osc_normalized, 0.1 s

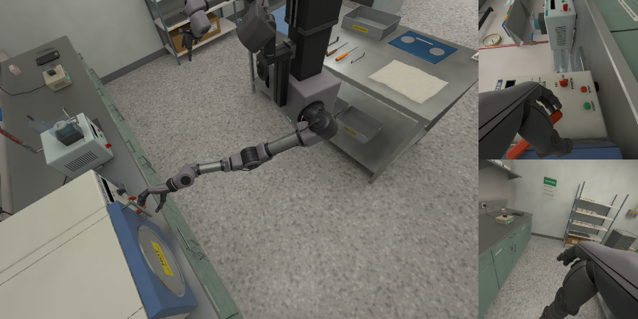R 383 -471 1334, 38 -13 -92, -9 -99 11, 96, tips 15 -12 123, 26 105 124, 5 106 125, -16 106 122, -40 102 103. L 844 109 1037, 73 50 -47, -66 70 -28, 57, tips 15 -12 124, 24 -84 125, 5 -85 126, -14 -82 122, -36 -83 109. Base. Camera 516 643 1925, -13 -53 -84, -90 41 -12

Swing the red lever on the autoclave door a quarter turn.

[0.000, 0.000, 0.000, 0.000, 0.000, 0.000, -1.00, 0.000, 0.000, 0.000, 0.000, 0.000, 0.000, 0.000, 0.000, 0.000, 0.000, 0.000, 0.000, 0.000, 0.000, 0.000, -0.005, 0.024, 0.000, 0.106, 0.018, -0.013, 0.14, 0.000, 0.000, 0.000, 0.000, 0.000, -0.006, 0.000, 0.008, -0.004, 0.000, 0.000, 0.000, 0.000, 0.000, 0.000, 0.000, 0.000, 0.000]
